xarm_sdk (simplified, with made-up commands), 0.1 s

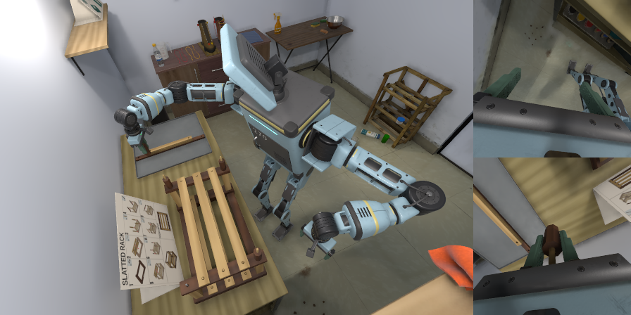R 568 -412 288, 0 -1 -100, 59 81 -1, 29. L 261 435 136, 0 0 -100, 0 -100 0, 110. Base. Camera 623 511 1084, -35 -53 -77, -77 63 -9
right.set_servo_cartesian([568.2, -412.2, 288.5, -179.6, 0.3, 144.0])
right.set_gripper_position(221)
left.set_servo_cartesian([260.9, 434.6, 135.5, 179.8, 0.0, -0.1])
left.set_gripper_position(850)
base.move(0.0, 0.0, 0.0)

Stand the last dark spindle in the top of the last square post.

right.set_servo_cartesian([604.7, -379.1, 310.5, -179.6, 0.8, 156.5])
right.set_gripper_position(0)
left.set_servo_cartesian([260.8, 434.7, 135.4, 179.7, 0.0, -0.1])
base.move(0.0, 0.2, 0.0)
